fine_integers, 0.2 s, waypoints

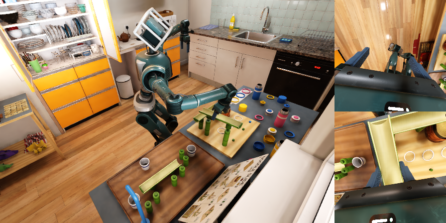R 411 -403 219, -17 19 -97, 74 67 0, 49. L 302 359 388, 1 0 -100, 34 -94 1, 110. Base. Camera 131 -1189 896, -2 79 -62, 100 -3 -6
41070,-40312,21909,-11789,-26488,-1565,4911,30201,35909,38786,30894,5431,81,11000,0,0,0

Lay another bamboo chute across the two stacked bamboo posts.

41073,-40086,20513,-11841,-26563,-1271,4307,30202,35895,38784,30894,5432,79,11000,5,6,-3
